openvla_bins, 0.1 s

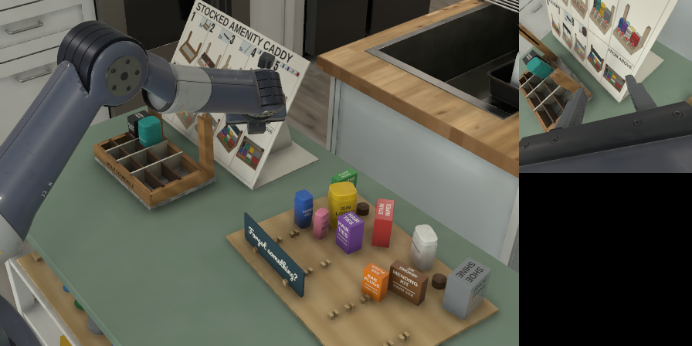R -18 -108 1466, -10 13 99, 99 -7 11, 59. Base. Camera 963, 0 -81 -59

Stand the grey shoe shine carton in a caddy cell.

146 135 118 128 137 134 137 128 128 128
